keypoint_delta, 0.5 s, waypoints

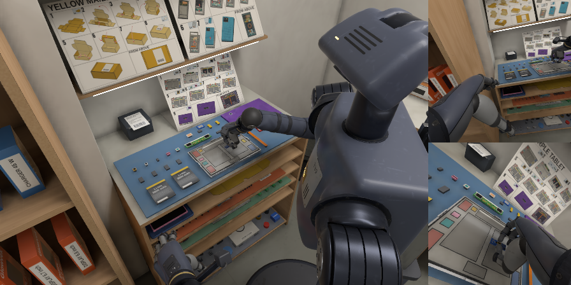R 36 773 864, -2 100 -1, -54 0 84, 1, tips 18 34 106, 19 56 108, 6 45 63, -10 43 56, -22 42 51. L -93 672 354, 16 83 53, 71 27 -64, 96, tips 15 12 123, 21 -106 124, 4 -106 125, -13 -107 122, -28 -104 102. Camera 817, -2 66 75, 100 4 0

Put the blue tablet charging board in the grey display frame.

R517512443497500501502500494t501506497i501495497m500500500r500499500l501499500 L500500500500501500500501500
